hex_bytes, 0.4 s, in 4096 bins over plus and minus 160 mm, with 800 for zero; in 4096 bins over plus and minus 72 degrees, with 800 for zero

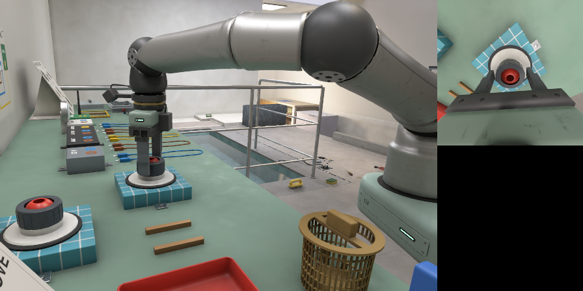R -141 216 638, 0 100 0, 13 0 99, 70. Camera 283, 1 26 97, 100 -3 0

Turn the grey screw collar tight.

7FD8028008018003155CF
